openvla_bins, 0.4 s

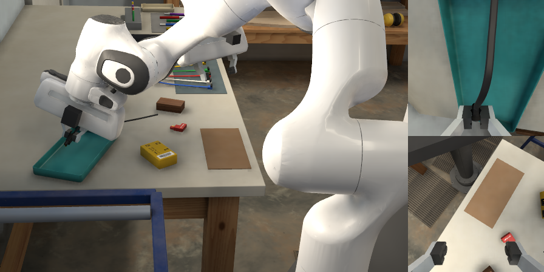R 36 -158 1447, 26 96 6, -80 25 -55, 72. L -296 -4 1306, -36 83 42, 91 41 -5, 9. Camera 684, 4 -88 -47

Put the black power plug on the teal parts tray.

128 128 128 128 128 128 229 126 147 138 128 127 127 115
